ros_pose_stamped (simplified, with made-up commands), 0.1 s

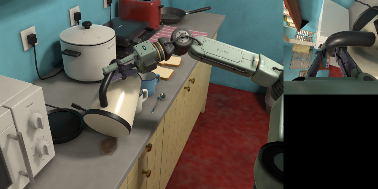R 739 -145 254, 66 71 -26, 5 -39 -92, 22. Camera 345 530 681, 33 -77 -54, -92 -40 2
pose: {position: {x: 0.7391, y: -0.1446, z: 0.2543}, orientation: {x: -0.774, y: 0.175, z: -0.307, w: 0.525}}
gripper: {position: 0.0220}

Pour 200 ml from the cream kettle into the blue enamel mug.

pose: {position: {x: 0.7382, y: -0.1446, z: 0.2571}, orientation: {x: -0.773, y: 0.174, z: -0.308, w: 0.526}}
gripper: {position: 0.0005}
